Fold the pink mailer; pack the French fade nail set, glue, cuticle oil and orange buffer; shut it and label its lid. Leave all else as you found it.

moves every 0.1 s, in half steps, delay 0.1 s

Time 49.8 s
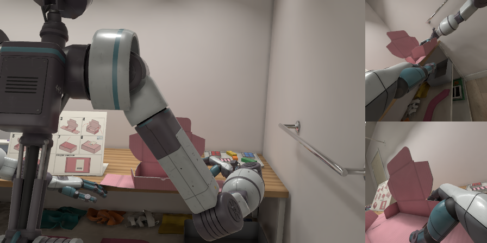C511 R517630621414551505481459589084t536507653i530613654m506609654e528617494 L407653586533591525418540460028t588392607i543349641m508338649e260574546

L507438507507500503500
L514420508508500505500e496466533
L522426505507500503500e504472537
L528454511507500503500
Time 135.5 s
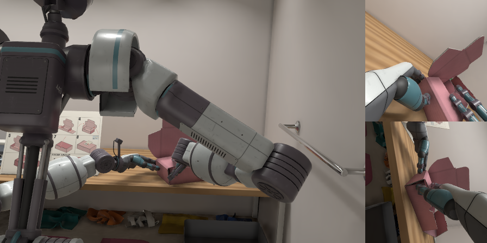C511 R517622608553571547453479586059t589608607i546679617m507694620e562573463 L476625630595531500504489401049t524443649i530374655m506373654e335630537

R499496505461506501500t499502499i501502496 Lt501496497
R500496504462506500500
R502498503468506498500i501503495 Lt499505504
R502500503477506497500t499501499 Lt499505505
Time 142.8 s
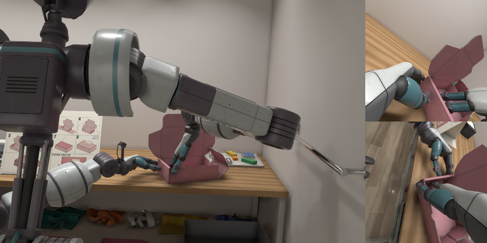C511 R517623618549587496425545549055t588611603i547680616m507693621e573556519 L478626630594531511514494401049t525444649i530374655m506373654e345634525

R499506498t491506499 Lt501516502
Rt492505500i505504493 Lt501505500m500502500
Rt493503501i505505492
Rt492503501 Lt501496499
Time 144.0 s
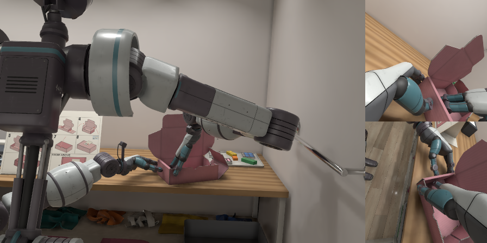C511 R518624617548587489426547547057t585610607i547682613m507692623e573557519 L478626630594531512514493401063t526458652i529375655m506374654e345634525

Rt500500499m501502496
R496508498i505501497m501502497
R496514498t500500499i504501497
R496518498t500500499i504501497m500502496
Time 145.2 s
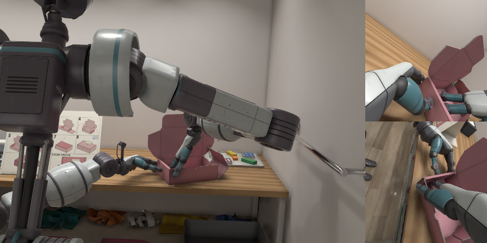C511 R518626617547588490425546548060t588609606i548682613m508697614e573557518 L477626630594531511514493401062t526457652i529375655m506375654e345634525

Ri501499501m500499504 L448490461501502502500i500498500m500498500e436496480
Rm500498505 L443486453504508510500t500502500m500498500e419488493
Ri500499501m500497506 L452484459506514517500t498513501i500496498m500495499e415478522
Rm501496506 L469484477507518524500t497522502i500490496m500492498e423468559
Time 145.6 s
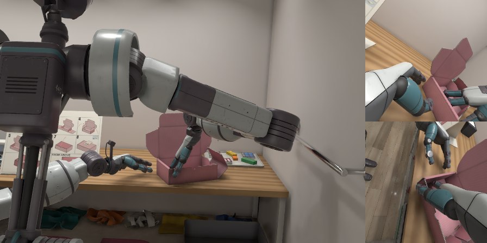C511 R517625617547587490425546547061t589608607i549680614m507697616e573557519 L466624621593536509511496401066t525460652i529374655m506372654e333633521

Ri499500501m501496506 L482486490508520528500t497528501i500486493m500490496
Ri499501500 L486486497510522531500t498528501i501485492m500490495
Ri499501500m502496506 L485484495510524531500t499526500i501485491m500490493
L485484495509524530500t500522499i500487490m500489492
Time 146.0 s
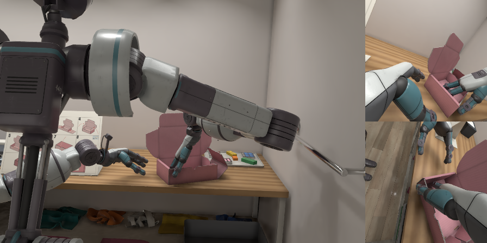C511 R517625617547588490425546547060t589608607i548680615m507696618e573557519 L462621618584553500497504400112t522493654i530362649m506360649e319626535

Rm502495506 L485484495509522530500t500518497i500488490m500489492
Rm502495506 L488486496510522531500t500511497e469446584
L490486495510522531500i500497497m500498498e476444583
L489484493509522530500i500501500m500501500
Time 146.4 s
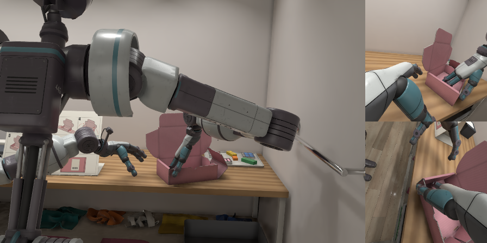C511 R517625617547588491424545547059t589608607i547680616m507694621e573557518 L458619616570571492480509402119t522515651i530348638m505348641e311616552

Ri500501499m502497503 L489486493509522530500i500502502m500502502
Rm502497502 L489484493509522530500i500503502m500503502
Rt499500500i500501498m502497502 L489484493510522531500i500503503m500503503
Rm502497502 L489486493508522533500i500503502m500503502
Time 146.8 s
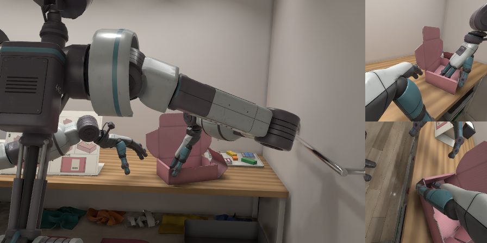C511 R517625617547588491424545547059t589608607i546680616m507693621e573557518 L455616614552585488464509407119t522516651i530351640m506351642e309606566

Rm502498501 L490486492507522531500i500503502m500503502
Ri501502497m502499499 L490486492509522530500i500503502m500503502e509450560
Rt499501500m503500498 L489488490509522530500i500503502m500503502e512450558
Rm503501496 L490486492509522530500i500503502m500503502e516452553
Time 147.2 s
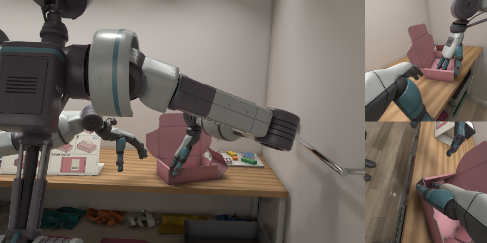C511 R517625617546588491424545547059t589607607i547678618m507694621e573557518 L451614612530595489448506415119t521516651i530354643m506355645e310596578

Ri500502497m503502495 L492486491509522530500i500503502m500503502e521454550
Rt499501500 L491488489509520530500i500502502m500503502e525454548
Rm503499500 L491490489510520531500i500502502m500502502
Ri500502497m503497504 L489488490510522531500i500503502m500502502
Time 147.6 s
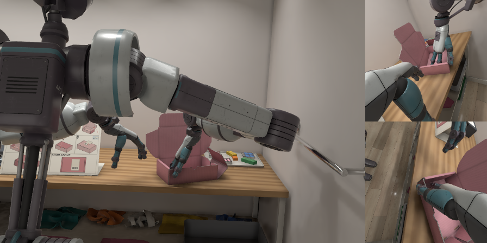C511 R517626617547588490425546547060t589608607i547679617m508697615e573557519 L448612610507599493435499424119t522516651i530358645m506359648e314586589

Ri500502496m503496506 L491488489509522530500i500503502m500503502
Rm503495508 L489490490509520530500i500503502m500503502
Ri500503495 L491490489508518528500i500503502m500503502
Ri500503494m503496507 L492492491507516524500i500503502m500503502
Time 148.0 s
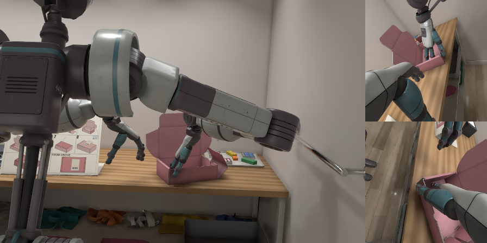C511 R517625617547588490425546547059t589608607i547678618m508696616e573557519 L445609608484599501425489434119t521516651i529361648m506362650e320578597

Ri500504493 L494494494504512518500i500503502
Ri500504493m503495507 L498498497502506511500i500503502m500503501
Ri501502496m503495507 L500500500i500503502m500503502
Ri501501498m503495508 L501500502500500500500i500503502
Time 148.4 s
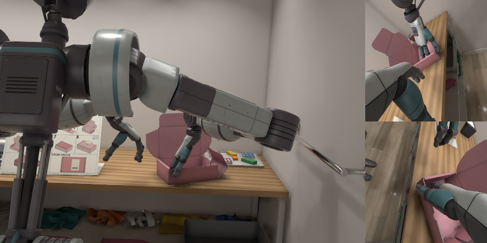C511 R517625617547588491425545547060t589608607i546680616m508696618e573557519 L443608606474596506422482440119t522516651i529365650m506365652e324573602

L499500503
Rt499502499i500502497m502494508 Lt503499501i501500500
Lt530479504i504486493m500491499
Lt563438493i510471484m501470492
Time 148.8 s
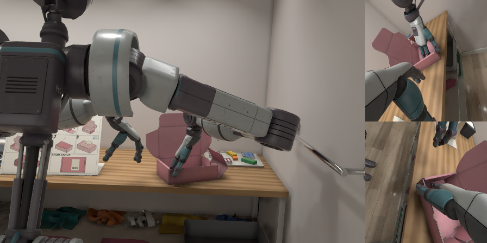C511 R517625617547588491424545547058t589608607i547678619m508695620e573557518 L443608606474596506422483440119t524515652i530366652m506367654e324573602

Rm502495507 Lt565402468i514462472m502454480
Rt499501499 Lt535405457i513469472m502456474
Lt505438465m501470475
R502510496m503494507 Lt494471481i503491488
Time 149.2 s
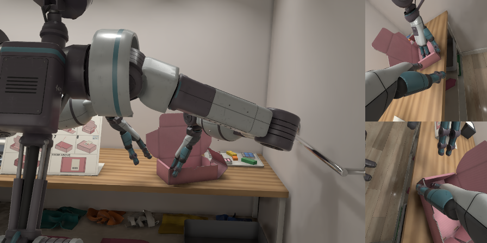C511 R517625617547588491424545547058t589608607i546678618m508695620e573557518 L443608606474596506422483439072t596412620i545326623m507314630e324573602

Lt494488493
Rm503493507 Lt497494497
Rt499502499m503493508 L513504506
L537514515
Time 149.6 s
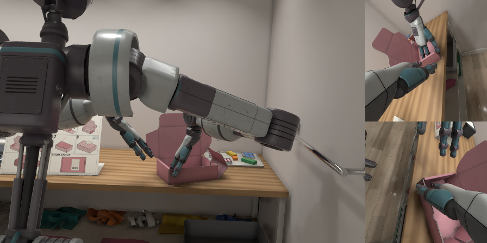C511 R517625617547588491424545547059t589608607i546678618m508695619e573557518 L443608607474596506422483439058t590393608i546323619m508306620e324573602

L553524522500498500500t499499499e548506510
Rt498502499m503493509 L551534523e544508506
L538538517e529512498
L519538507e513516494
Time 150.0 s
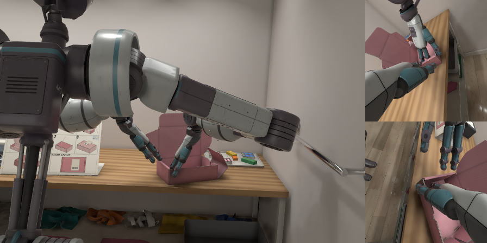C511 R517625617547588491424545547058t589608607i546678618m508695619e573557519 L453614611474596505423482439057t588392607i546323619m508306620e332574603

Rm503492510 L507532503
L502530503
L501526502i501496495
Rm504492510 Li501496494m501501501
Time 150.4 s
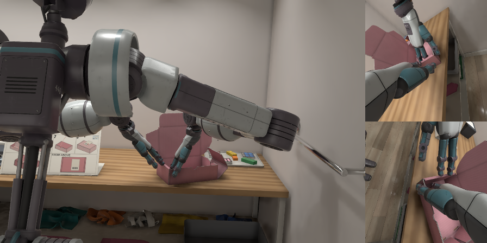C511 R517625617547588491425545547058t589608607i546678618m507694620e573557518 L455619611476597506422485439058t588392607i546322618m507305619e334577602

Rt498501499 Li502497495
L502512503495498508500i502498496m501502503
Li502497495m501502504
Rt498502499 L502510503i502497494m501503504
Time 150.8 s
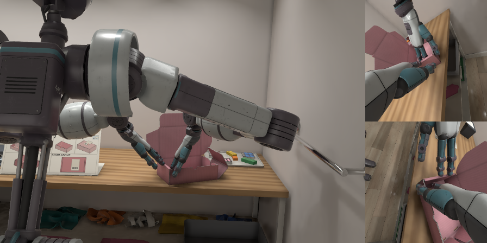C511 R517625617547588491425545548058t589607607i546678618m507694621e573557518 L455620611478597507422487438059t588392607i546321617m507304618e332578601

Rt497503499m505493509 L502510503i502497494m501503505
Li502497493m501503504
L502500503i503497492
Rt498502499 L502480503i503496491
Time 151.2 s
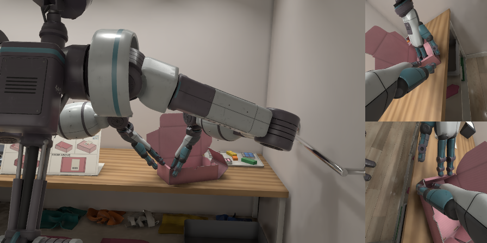C511 R517625617547588491425545548058t588608607i546678618m507693621e573557518 L455620611478597508423487438059t588392607i546320616m508305619e332578601

Rm506494507 L505472504i502497492
L513486506i499499500
L513506506i498503506m500499498
Rm505495505 L508522505i498503507
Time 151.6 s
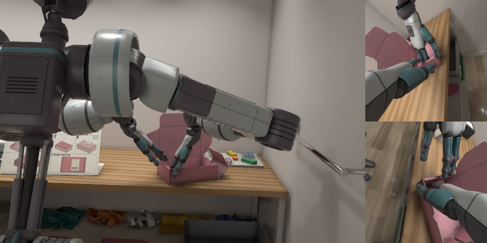C511 R517625617546588491424545548057t589608607i546678618m508692623e573557518 L456617612475597506423483438059t588392607i548317609m508308623e336576603

Rm505495505 L501530502m500498498
Rm505496504 L500534500e496508493
Rm505496503 L497532499
Rm505497502 Li500504506
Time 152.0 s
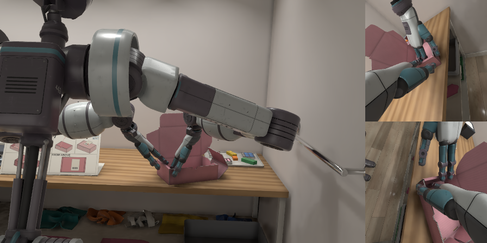C511 R517625617547588491424545548057t589608607i546678618m508692623e573557518 L457621612476597507423485438062t588392607i546316610m508303616e336578602

Rt498503499m505498500 Li501506508m500504506
Rm505499498 L496514500i501507509m500505507
Rm505499499 L496514500i501508510m500506508
Li501508510
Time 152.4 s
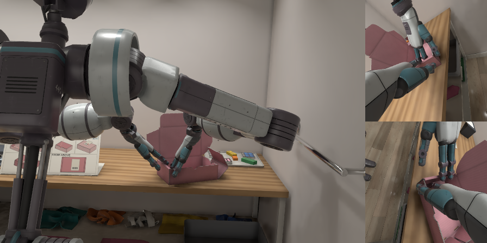C511 R517625617547588491425545548057t589609606i546678618m508695618e573557518 L458622612478597508423487438061t588392607i546317610m507304617e335579601

R502502496t499500500i500500499m502491513 Li501506508
R506482494t500499501i499496505m500486518 Lt498499499i500508510m500508510
R511458495i499492508m500482521 L493506500t496497499i499512515m500513516
R523434503i499492508m500483517 L495480499t494496498i499515517m501517519
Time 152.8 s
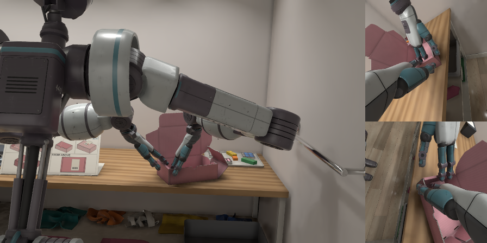C511 R518622616548587490425547547052t588609607i546674623m508688628e573556519 L458622613478597508423487438058t587391606i546319613m507306620e335579601

R531420509497498495500i499492506m500482515 L497454499t494496498i499511513m501513514
R540414515500496496500i499494504m499489509 L504434500495500510500t495496498i498516514m500517514
R541416522505490497500i499494503m500492505 L513432499496500516500t496497499i498517513m500519514e549452534
R546428526511482495500i499493503m500493504 L526444496496502524500t497498499i498515510m500520513e574446537
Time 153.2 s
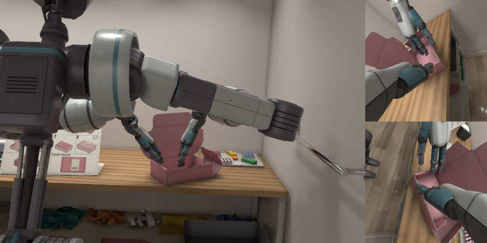C511 R524606619550586491425548545036t589608607i544660637m508669645e575550519 L457611612473596505423482438033t580386604i544338634m508327642e337575604

R545444528516474492500i501508492m500500499 L533454496497502530500i498518509m500522511e590440536
R548452529518472491500t498501499i500497502m500493504 L537460496496502533500i498517508m500520508e596424538
R544454529519474493500t498502499i498488507m500486507 L539460499495502531500t509506503i500497498m500493496e595406536
R538460524517476494500t496503499i497479512m500480510 L543468502496502528500e592404528
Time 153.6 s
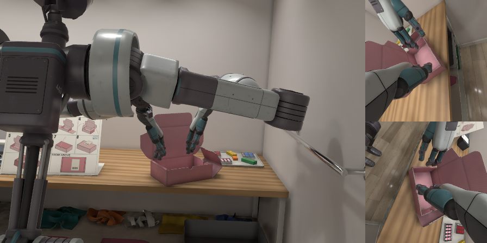C511 R535593626554583511420547536031t587609607i544658637m508662649e578541516 L463602612453588503428464440007t578385603i542360646m508354656e355562612

R528470518513482494500t499501500i500497501m500504498 L548480506497500523500t509506503e587412520
R515484509506490499500t502498501i501505497 L549502512499500514500e570424511
L543518516e547456504
L524514513e521486499
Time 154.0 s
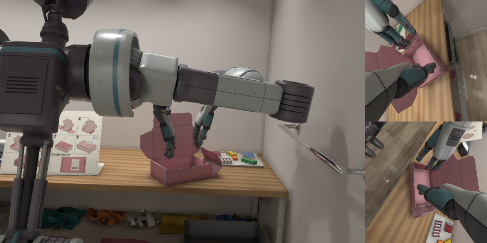C511 R539587630554581523417547531026t587609607i543650641m508661649e579534512 L473599613440580503434453441028t589392607i543349640m508338649e373543616

R498504501t501499500 Le503502501
hold
hold
hold
